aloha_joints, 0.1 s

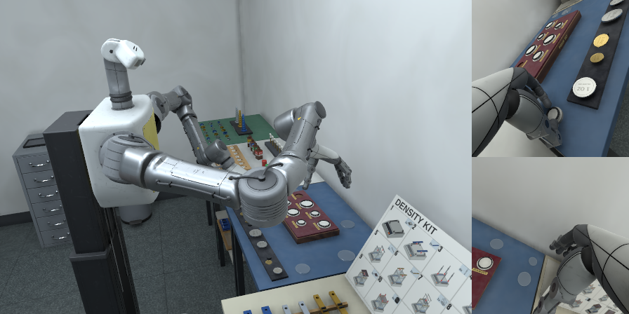R joints 72 50 -52 102 -125 87 -119, 647 -114 274, 0 0 -100, 100 0 0, 104, tips 9 -10 133, 25 112 135, 7 113 135, -11 113 131. L joints 23 83 -79 130 -9 -33 80, 420 299 15, 4 -2 -100, -89 46 -5, 12, tips 16 -31 123, 18 -71 123, 7 -47 80, -11 -44 71. Torso joints 776. Base. Camera 335 -1167 851, 4 91 -40, 100 -7 -6
[0.407, 1.446, -1.385, 2.269, -0.162, -0.576, 1.391, 0.11, 0.016, -0.031, 0.123, 0.018, -0.071, 0.123, 0.007, -0.047, 0.080, -0.011, -0.044, 0.071, 1.255, 0.873, -0.904, 1.786, -2.185, 1.524, -2.075, 1.00, 0.009, -0.010, 0.133, 0.025, 0.112, 0.135, 0.007, 0.113, 0.135, -0.011, 0.113, 0.131, 0.776, 0.000, 0.000, 0.000]

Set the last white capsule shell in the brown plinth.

[0.405, 1.443, -1.385, 2.267, -0.164, -0.576, 1.391, 0.11, 0.017, -0.032, 0.122, 0.018, -0.070, 0.123, 0.007, -0.047, 0.081, -0.011, -0.044, 0.071, 1.255, 0.873, -0.904, 1.786, -2.185, 1.524, -2.075, 1.00, 0.009, -0.010, 0.133, 0.025, 0.112, 0.135, 0.007, 0.113, 0.135, -0.011, 0.113, 0.131, 0.776, 0.000, 0.000, 0.000]
